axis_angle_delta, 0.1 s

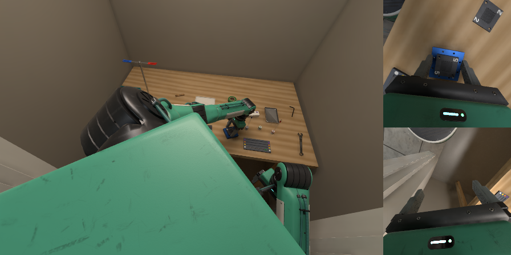R 419 66 1017, 0 0 -100, 0 100 0, 110. L 585 461 838, -27 6 -96, 24 97 -1, 64. Camera 91 66 1682, 28 51 -81, 88 -48 0

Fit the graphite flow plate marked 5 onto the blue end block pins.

right rotation: 0.67 -0.74 0.06 0.1
left position: 0.0 0.1 1.8
